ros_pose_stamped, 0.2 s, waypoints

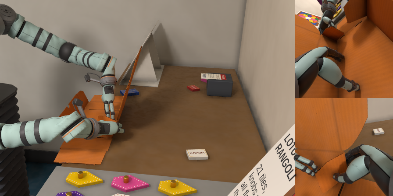R 628 -102 43, -16 85 -50, 99 14 -7, 33, tips 13 17 104, 17 63 105, 4 62 105. L 582 47 14, 0 -1 -100, -39 92 -1, 75, tips 14 2 104, 18 -86 105, 3 -86 105. Base. Camera 877 -1057 556, -12 92 -38, 99 14 2
right_pose: {position: {x: 0.6277, y: -0.1016, z: 0.0427}, orientation: {x: -0.580, y: -0.643, z: -0.303, w: 0.398}}
right_gripper: {position: 0.0328}
right_thumb: {thumb_x: 0.0132, thumb_y: 0.0170, thumb_z: 0.1043}
right_index: {index_x: 0.0173, index_y: 0.0631, index_z: 0.1054}
right_middle: {middle_x: 0.0035, middle_y: 0.0617, middle_z: 0.1048}
left_pose: {position: {x: 0.5817, y: 0.0473, z: 0.0141}, orientation: {x: -0.201, y: 0.980, z: -0.005, w: 0.001}}
left_gripper: {position: 0.0751}
left_thumb: {thumb_x: 0.0137, thumb_y: 0.0019, thumb_z: 0.1044}
left_index: {index_x: 0.0176, index_y: -0.0856, index_z: 0.1051}
left_middle: {middle_x: 0.0032, middle_y: -0.0861, middle_z: 0.1051}
base: {forward: 0.0000, left: 0.0000, turn_left: 0.000}

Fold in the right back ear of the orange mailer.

right_pose: {position: {x: 0.6293, y: -0.1305, z: 0.0424}, orientation: {x: -0.580, y: -0.644, z: -0.302, w: 0.397}}
right_gripper: {position: 0.0273}
right_thumb: {thumb_x: 0.0131, thumb_y: 0.0197, thumb_z: 0.1038}
right_index: {index_x: 0.0173, index_y: 0.0605, index_z: 0.1048}
right_middle: {middle_x: 0.0043, middle_y: 0.0619, middle_z: 0.1050}
left_pose: {position: {x: 0.5817, y: 0.0477, z: 0.0078}, orientation: {x: -0.200, y: 0.980, z: -0.001, w: -0.001}}
left_gripper: {position: 0.0764}
left_thumb: {thumb_x: 0.0117, thumb_y: 0.0018, thumb_z: 0.1044}
left_index: {index_x: 0.0176, index_y: -0.0846, index_z: 0.1052}
left_middle: {middle_x: 0.0032, middle_y: -0.0880, middle_z: 0.1060}
base: {forward: 0.0002, left: 0.0000, turn_left: 0.000}
